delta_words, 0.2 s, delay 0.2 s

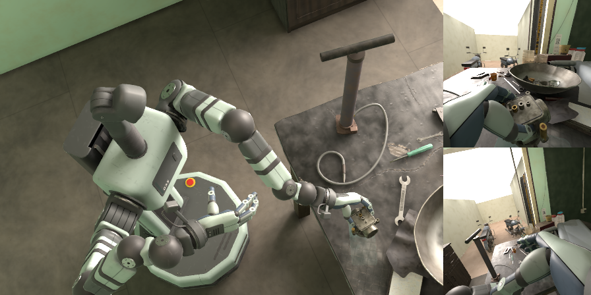R -148 1143 371, 20 43 88, 98 -2 -22, 81, tips 13 -10 103, 18 89 104, 3 90 105, -11 90 102. L 183 1584 417, 49 62 -61, -82 8 -57, 37, tips 12 -10 104, 16 -62 105, 4 -57 105, -11 -70 102. Camera 2584, -14 91 39, 99 15 0

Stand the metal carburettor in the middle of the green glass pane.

R right 0 tipaway 0 L left 4 down 34 near 21 cw 4 close 15t503472494i501518496m500509497r500506500
